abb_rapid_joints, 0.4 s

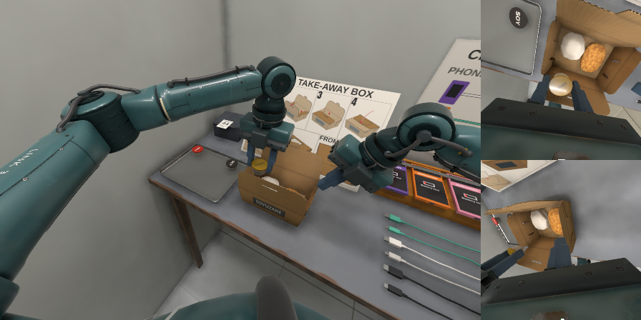R joints 73 55 -67 116 -91 75 -98, 445 -141 129, 19 43 -88, -34 -81 -47, 0. L joints 91 12 -81 81 89 -102 50, 476 13 144, -2 6 -100, -33 -94 -5, 41. Torso joints 324. Base. Head 8 40. Camera 113 12 461, 76 11 -64, 14 -99 0
T_ROB_R: MoveAbsJ [72.9,54.8,-66.8,116.3,-91.4,74.6,-98.3], vmax, fine, tool0;
T_ROB_R: g_MoveTo 0.0;
T_ROB_L: MoveAbsJ [90.9,11.6,-81.5,81.0,89.4,-102.3,50.1], vmax, fine, tool0;
T_ROB_L: g_MoveTo 41.0;
Set_torso [323.6];
Set_base [0.0,0.0,0.0];
Set_head [8.1,40.1];

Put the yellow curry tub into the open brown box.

T_ROB_R: MoveAbsJ [72.9,54.8,-66.8,116.3,-91.4,74.5,-98.4], vmax, fine, tool0;
T_ROB_L: MoveAbsJ [90.8,9.7,-81.3,80.5,89.4,-102.3,50.6], vmax, fine, tool0;
T_ROB_L: g_MoveTo 38.2;
Set_base [0.0,0.3,0.0];
Set_head [8.2,40.1];
